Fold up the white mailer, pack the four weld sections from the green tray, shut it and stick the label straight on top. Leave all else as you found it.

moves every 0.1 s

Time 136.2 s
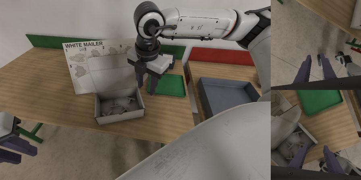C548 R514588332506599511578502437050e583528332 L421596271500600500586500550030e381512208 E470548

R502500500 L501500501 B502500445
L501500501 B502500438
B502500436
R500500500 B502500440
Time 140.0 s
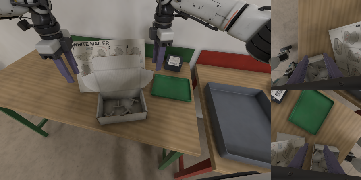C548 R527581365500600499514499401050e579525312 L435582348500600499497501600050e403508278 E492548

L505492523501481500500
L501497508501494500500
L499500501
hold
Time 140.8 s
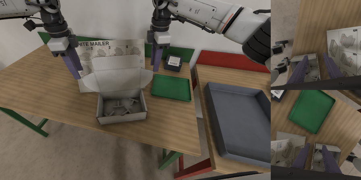C548 R525584365500600500514500401040e577526312 L438585352500600500485500599050e409509283 E492548

R489515499500500500495 L510515500500500500485
R489515498 L510514500
R489515498500499500495 L510514501500500500484
R489514499 L510515501
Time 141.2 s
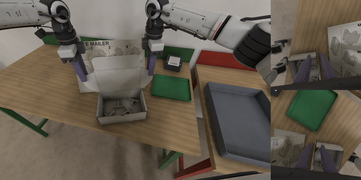C548 R520591364500600500515500401030e574530313 L443591352500600500485500599030e411512285 E492548

R490513499 L509514501500499500500
R494508499 L505508500
hold
hold
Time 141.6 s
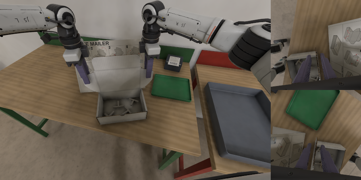C548 R517594364500600500515500401030e572531313 L445594352500600500484500599030e412513286 E492548

R500500500501500500470 L500500500500500500470
R500500500
hold
hold
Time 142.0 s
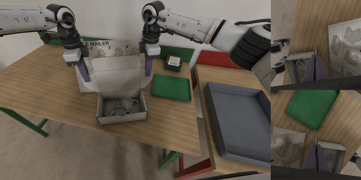C548 R518594364500600500515500401002e573531313 L445594352500600500484500599002e412513286 E492548

hold
hold
R500500500500501501500 L500500499500499500500
R500500498500508501500 L501500497500493500500
R500500495500515500500 L501500495500486500500
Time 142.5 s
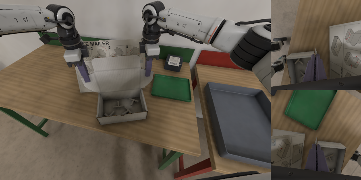C548 R518594363500600500507500400002e573531313 L445594352500600500477500597002e412513286 E492548

R500500494500518501500 L502500495500482500500
R499500494500518501500 L502500495500482500500
R499500494499518501500 L502500495500482500500
R498500494499518501500 L503500495500482500500
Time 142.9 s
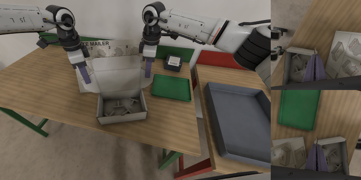C548 R518594360500600500479500402002e575531313 L446594349500600500451500587002e410511285 E492548

R498500494500518501500 L503500495500482500500
R497500494500518501500 L504500495500482500500
R497500494500518501500 L504500495500481500500e503493499
R497500494500518501500e502496500 L504500496500481500500e504492499
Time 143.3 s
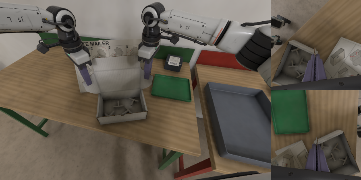C548 R517594358500600501453501412002e577531313 L447594347500600501429499570002e410509284 E492548

R496500494500518501500 L504500496500482500500
R496500495500518501500 L505500496500482500500
R496500495500518501500 L505500496500482500500
R496500495501518501500 L505500496500482500500
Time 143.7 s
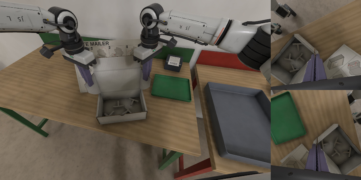C548 R515594355500600501431501428002e577530312 L450594345500600502412499548002e411506283 E492548

R495500495501518501500 L505500496501482500500
R495500495501518501500 L506500496501482500500
R495500495501517501500 L506500497501482500500e498502500
R495500495502517501500 L506500497502482499500
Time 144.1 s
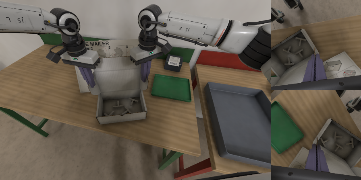C548 R513594353500600504414502449002e578530312 L452594344499600504402499522002e411505282 E492548

R494501495502518501500 L506501497502482499500
R495501495502518502500 L507501497502483499500
R495501496503517502500 L507501497503483499500
R494501496503517502500 L506501497503482499500e500497498
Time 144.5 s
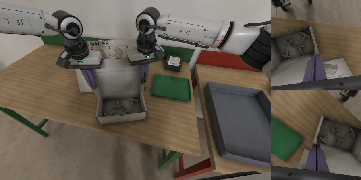C548 R511595351499600508403501475002e579530312 L455595342499600508400499495002e411503282 E492548

R494501495504518503500 L506501497504482499500e497500498
R495502495505517503500 L506502497505484499500e497498497
R497504493508512503500 L505504495508488500500e497492494
R499506491512507503500 L503506492512492501500e494491492
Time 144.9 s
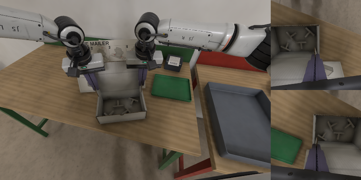C548 R509596348497598519400498496002e581531312 L457596340497598519404502474002e410501280 E492548

R501508489515504503500 L502508489515496502500e490494491
R502510488516502503500 L501510487516498503500e491498494
R502512487516500502500 L501511487515499503500e493504498
R502512488516500502500 L501512489516499503500e494510502
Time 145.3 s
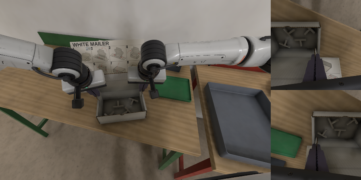C548 R510600343494590544400495497002e588532310 L458601335493590544404506473002e406501277 E492548

R502514489517500503500 L501513489516500503500e496518506
R502513490516500503500 L501512491515500503500e496522509
R501508494509500502500 L502507496509499501500e498515507
R500503498503500501500 Le500506503
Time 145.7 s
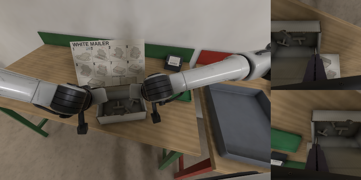C548 R510604340491580560400492496002e590537309 L459605332491579560404509474002e404508280 E492548

L500499501
hold
R499500500500500500523
hold
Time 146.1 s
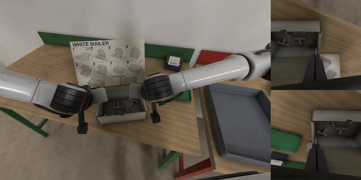C548 R510604340491580559400492496002e590537309 L459605332491580560404509474002e404509280 E492548

hold
hold
hold
hold
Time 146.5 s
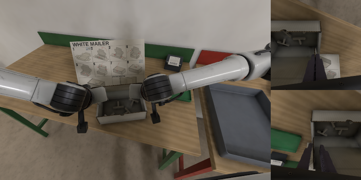C548 R510604340491580559400492496025e589537309 L459605332491580559404509474002e404509279 E492548

R500499499
R502490492500499500500
R503480485500498499500
R504477482
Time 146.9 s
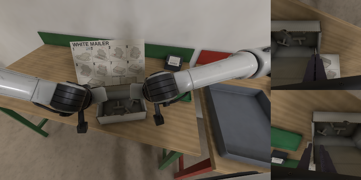C548 R511599335490580559400493494025e590535309 L459605332491580559404509474002e403509279 E492548

R504479483499499500503
R508487492492500507500
R512495501485501515505e548499476
R513497505483502519500
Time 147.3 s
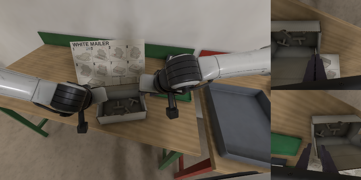C548 R515594333479586547403477497030e602532304 L459605332491580559404508474002e404509280 E492548

R512496505483502520503
R512497504482502519500
R512495505482502519500
R511494505482501520500
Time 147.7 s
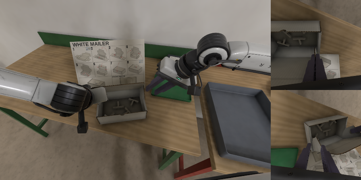C548 R520592335454585524414451510033e619536290 L459605332491580559404508474002e404509280 E492548

R510493504483502520505
R509492503483502519500
R508491502482502519500
R506490502482502520500
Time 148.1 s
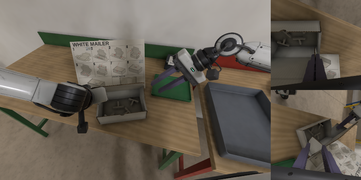C548 R524588336430572504432432529038e626540282 L459605332491580559404508474002e404509280 E492548

R504490500483501520505
R501489498483501519500
R498488497482502519500
R494489497482502520500
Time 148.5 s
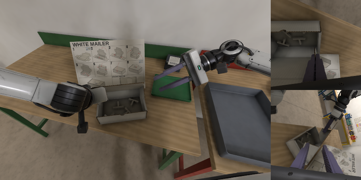C548 R524583336412547490455426550043e626545280 L459605332491580559404508474002e404509280 E492548

R492492496482502520505
R490494497482502519500
R488496498483502519500
R487497498483502520500
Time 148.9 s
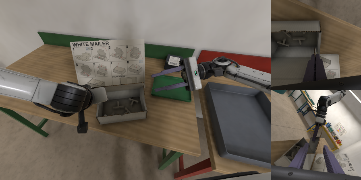C548 R520581335402516485478433571048e624553281 L459605332491580559404508474002e404509280 E492548

R486497497484501518492
R483498497490501511500e491512506
R478500496497501504482
R477500497500500500500
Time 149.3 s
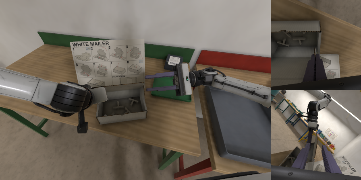C548 R511580333401500485488440579030e620560284 L459605332491580559404508474002e404508280 E492548

R478500496500500499461
R487500498500500500500
R495500499
hold
hold
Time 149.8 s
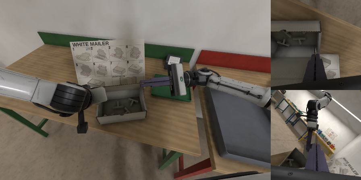C548 R507580333401500485488439579002e618561285 L458605332491580559404508473002e403509280 E492548

hold
L501500501501500500523
hold
hold
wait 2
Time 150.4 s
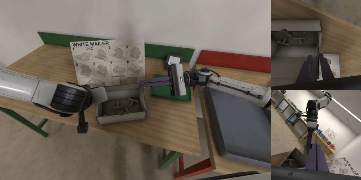C548 R507580333401500485488440579002e618561285 L459605332491580560404509474025e404509280 E492548

hold
L501495495500501501500
R499501499 L502485487
L502478482500502501500
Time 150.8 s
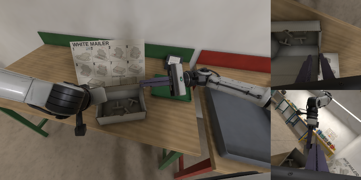C548 R507579332401499485488440579002e618561285 L459600328491580560404508475025e403507278 E492548

L502477481499502501500e498480488
L492481488500508501500
L475490499500518500500
R500503498505500500500 L468493506500525498505
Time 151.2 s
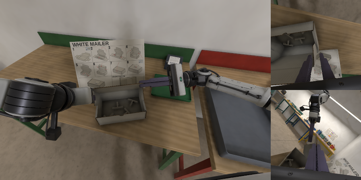C548 R506580332401499485488439578002e618561285 L453594325502580560400507494025e393502267 E492548

R501505496514500501500 L474488508501528498500e447518438
R501507495521500502500 L486481509502527499513e465516450
R501508496522500503500 L499476509501526499500e481510468
R501508496522500503500 L509474510501525499513e490509484
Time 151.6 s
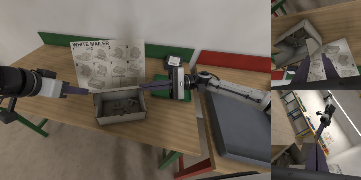C548 R507582330401499484491418557002e618563284 L449584329529578556407510534046e376508245 E492548

R501508497524501503500 L518479509502526499500e494514498
R501509498525501503500 L526486507502528499508e498518511
R501509498525500503500 L534491505502529499500e505513522
R500509498525500503500 L539496504501529498507
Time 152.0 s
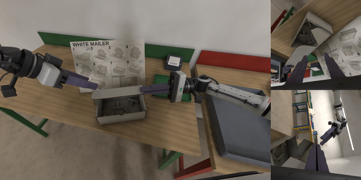C548 R507586328401500484497403524002e618567281 L461578332551576540429510570061e376514249 E492548

R500509499525500503500 L540500503501529498500
R500509500525500503500 L540502503502529498503
R500509501525500503500 L538506503502527498500
R500509501525500504500 L534510502502524498500
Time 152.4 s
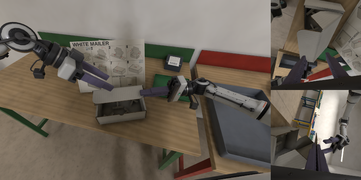C548 R507590328401500484502401486002e616571280 L478580333565574516465511593064e383520265 E492548

R500509502526501504500 L525511500502519498500
R499509502525501503500 L517512500501513499500
R499508504525500503500 L511514500501509500500
R499508505525500503500 L507517500501506500500
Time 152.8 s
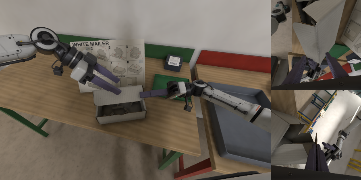C548 R507594330401500484508413451002e614575279 L486586333568573504484510598064e390527274 E492548

R499508505525500503500 L503518500
R499507504523501503500 L501516501
R500504502513501502500 L500510500500500500500
R500501501504500500500
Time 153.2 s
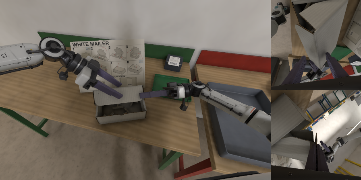C548 R507596331401500485511429431002e611579279 L486592333568573504485509598064e391530275 E492548

hold
R500500500501500500500
hold
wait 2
R500499500498500499500
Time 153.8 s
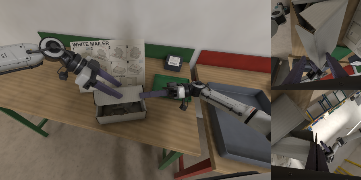C548 R507596331401500485511429431002e611579279 L486592334568573504485509598064e391530275 E492548

R500496499490500498500
R500493498483500497500
R500491497480500497500
R500492498481500497513
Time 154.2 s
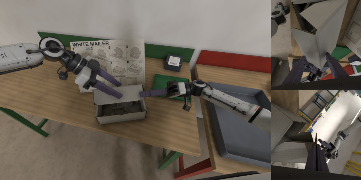C548 R507593330401500485508413452002e613576279 L486591334568573504485509598064e391530275 E492548

R500495499489500498500
hold
hold
hold
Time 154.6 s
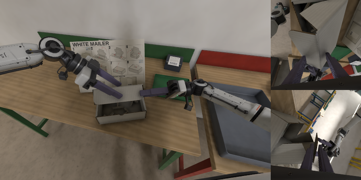C548 R507593330401500485507410458015e614575279 L486591334568573504485509598064e391530275 E492548

hold
R503500500
R517500503499500499500e507492499
R530500506496500497505
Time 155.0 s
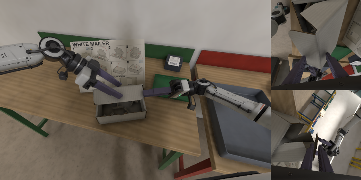C548 R512593331401501485505409459015e615574279 L486591334568573504485509598064e391530275 E492548

R533499512488502490500
R529500516480503483511
R521501518479503480500
R513503520482503479509
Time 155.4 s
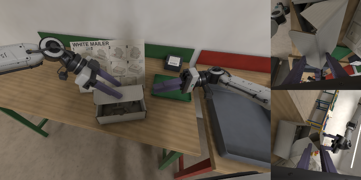C548 R523593338404522486480403485032e620563281 L486591334568573504485509598064e391530275 E492548

R504506523489503477500
R496507525495502476506
R492508526500502476500
R490509526503501477507
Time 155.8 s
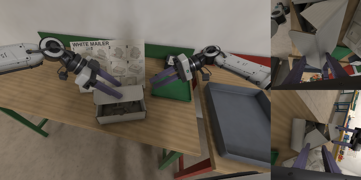C548 R522596348415550486450414492038e615555291 L486591333568573504485509598064e391530275 E492548

R489509527504500477500
R488509527504500477508
R484512527504501477500
R479516526504501477509
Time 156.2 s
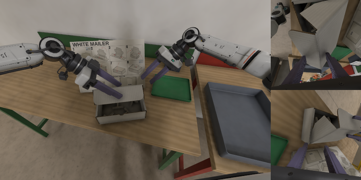C548 R516600360437577490424437488053e600546304 L486591334568573504485509598064e391530275 E492548

R471521522503500479500
R464526518503500482507
R461530513503500484500
R462533508503500486500
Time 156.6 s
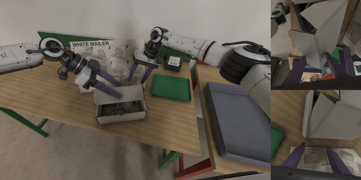C548 R500613368465593494408464485069e573543313 L486591333568573504485509598064e391530275 E492548

R465537498502500492500
R471537489501500497500
R484526488
R494511491
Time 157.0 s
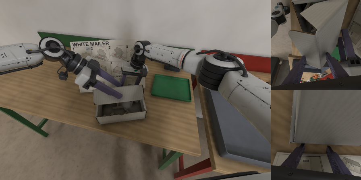C548 R490625365470595495406470485069e559548313 L486591333568573504485510598064e391530275 E492548

R498505493
R498504494
R499502496
hold
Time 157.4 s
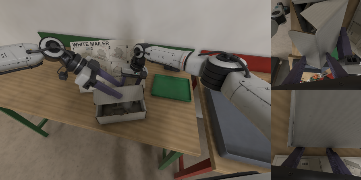C548 R489626363470595495406470485069e561548313 L486591333568573504485510598064e391530275 E492548

hold
L500501501
L500505502501500500500
L500508504502500500500
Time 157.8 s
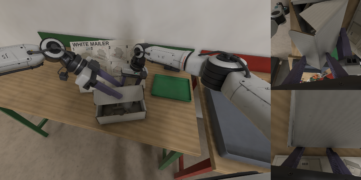C548 R489626363470595496406470485069e561548313 L486592334568573504485509598064e391531275 E492548

L499510505
L499511506
L499512506e505503505
L499512507499500500500
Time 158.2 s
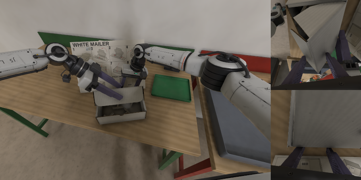C548 R489627363470595496406470485069e561549313 L486597336569573504485509598065e392533276 E492548

L499513507496500500500
L499514506495500500500
L499514504501499501500
L500514500507499502500
